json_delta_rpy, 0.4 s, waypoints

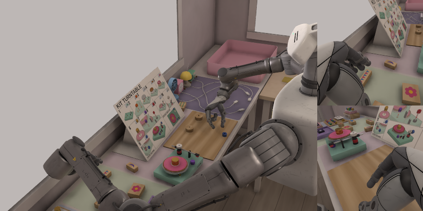R 541 -343 61, -49 43 -76, 66 75 1, 16, tips 15 28 134, 17 73 135, 6 47 80, -11 43 72. L 676 312 167, -29 -42 -86, -74 67 -7, 104, tips 9 10 133, 25 -112 135, 7 -113 135, -11 -113 131. Base. Camera -202 1037 1114, 53 -67 -51, -80 -60 -5

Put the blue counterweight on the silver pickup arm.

{"right": {"position": {"x": -6.2, "y": -31.4, "z": -9.8}, "rotation": {"roll": 2.7, "pitch": 3.2, "yaw": 1.4}, "thumb": {"thumb_x": -0.1, "thumb_y": 0.2, "thumb_z": 0.3}, "index": {"index_x": -0.3, "index_y": 0.8, "index_z": 0.1}, "middle": {"middle_x": -0.2, "middle_y": -0.1, "middle_z": 0.0}, "ring": {"ring_x": 0.0, "ring_y": 0.0, "ring_z": 0.4}}, "left": {"position": {"x": 0.0, "y": -0.1, "z": 0.0}}, "base": {"forward": 0.0, "left": -0.1, "turn_left": 0.0}}
